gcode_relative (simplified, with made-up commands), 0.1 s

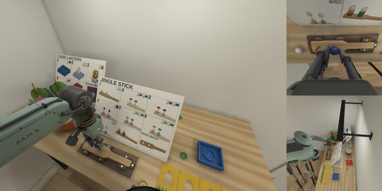R 498 199 82, 0 0 -100, -40 -92 0, 29. Base. Camera 242 0 544, 78 0 -62, 0 -100 0

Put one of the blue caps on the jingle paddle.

G91 G1 X0.0 Y-0.1 Z-2.5 A0.0 B0.0 C0.0 S19.8
